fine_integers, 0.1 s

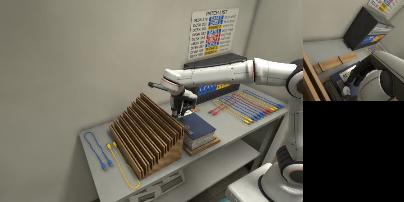R 523 234 143, -1 0 -100, 51 -86 0, 33, tips 22 39 177, 34 94 178, 9 93 178, -14 57 93, -30 55 84. Base. Camera -99 695 705, 76 -37 -53, -45 -89 -1
52271,23376,14311,-30282,-8279,126,3350,2178,3871,17704,3408,9355,17813,906,9346,17788,-1374,5721,9334,-2989,5535,8442,0,0,0

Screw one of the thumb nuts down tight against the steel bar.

52228,22772,14322,-30284,-8284,122,3399,2163,3881,17705,3408,9285,17783,904,9351,17784,-1386,5740,9274,-2947,5540,8440,-10,-9,2
